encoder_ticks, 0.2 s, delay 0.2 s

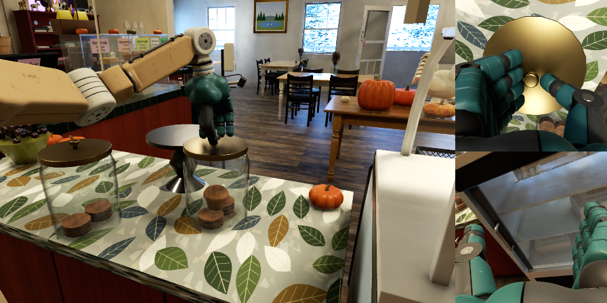R joints 12 38 60 123 -66 10, 584 -343 113, 60 78 -17, 71 -62 -34, 156, tips 0 -96 181, 43 93 184, 14 93 184, -14 93 184, -43 93 184. L joints 38 65 64 57 -105 47, 543 644 292, 15 2 -99, -49 -87 -9, 27, tips 0 29 179, 43 -24 183, 14 -24 183, -14 -24 183, -43 -24 183. Torso joints 640. Camera 253 -210 569, 34 87 -35, 93 -36 0
2179,2475,2735,3453,1300,2166,156,0,-96,181,43,93,184,14,93,184,-14,93,184,-43,93,184,2479,2790,2778,2699,859,2581,27,0,29,179,43,-24,183,14,-24,183,-14,-24,183,-43,-24,183,640

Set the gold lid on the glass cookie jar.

2178,2475,2737,3454,1301,2166,156,0,-96,181,43,93,184,14,93,184,-14,93,184,-43,93,184,2453,2845,2884,2746,845,2652,82,0,59,180,43,-54,183,14,-54,183,-14,-54,183,-43,-54,183,640
